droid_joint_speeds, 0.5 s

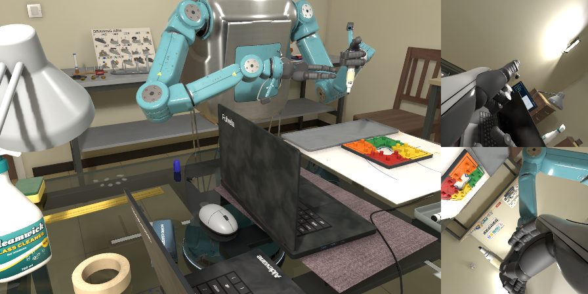R joints 37 40 -52 135 26 -23 -66, 445 3 284, 91 42 0, -42 91 0, 35, tips 15 22 124, 23 72 125, 6 72 126. L joints 32 13 -23 115 67 -49 61, 479 -33 334, -19 -98 -1, -98 19 2, 0, tips 65 -95 80, 23 -43 59, 5 -42 55. Torso joints 278. Base. Camera 1119 -806 469, -78 51 -37, 55 83 -1

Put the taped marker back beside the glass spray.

[0.21, -0.11, -0.10, -0.24, 0.09, 0.06, -0.02, 0.63, 0.000, 0.000, 0.000, 0.000, 0.000, 0.000, 0.000, 0.000, 0.000, 0.00, 0.00, 0.00, 0.00, 0.00, 0.00, 0.00, 1.00, 0.000, 0.000, 0.000, 0.000, 0.000, 0.000, 0.000, 0.000, 0.000, 0.000, 0.000, 0.000, 0.000]
